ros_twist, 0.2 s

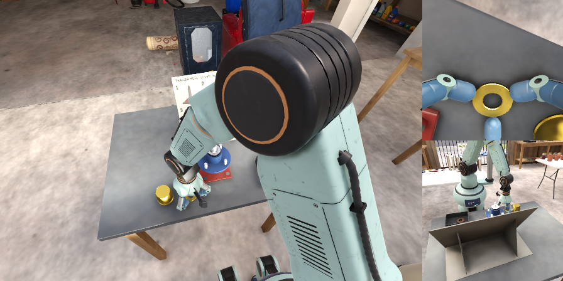R 338 201 0, 1 0 -100, 14 99 0, 40, tips 0 -28 133, 24 14 133, -25 14 133. Base. Camera 50 193 650, 62 -15 -77, -23 -97 0

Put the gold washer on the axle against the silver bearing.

twist: {linear: {x: 0.000, y: 0.000, z: 0.000}, angular: {x: 0.00, y: 0.00, z: 0.00}}
gripper: {position: 0.030}
thumb: {thumb_x: 0.000, thumb_y: 0.032, thumb_z: 0.000}
index: {index_x: -0.021, index_y: -0.012, index_z: 0.000}
middle: {middle_x: 0.020, middle_y: -0.013, middle_z: 0.004}
cmd_vel: {linear: {x: 0.000, y: 0.000}, angular: {z: 0.00}}
